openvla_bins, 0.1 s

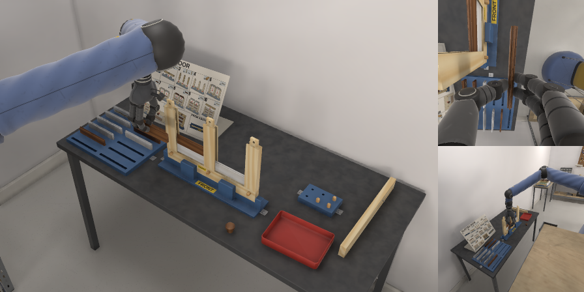R -265 -80 1785, -4 79 61, -57 49 -66, 5, tips 0 -15 176, 15 12 178, -15 13 178. Base. Camera 1331, 0 -77 -64

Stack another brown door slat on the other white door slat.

146 125 114 128 129 127 0 128 128 128 128 128 128 128 128 128 128 128 128
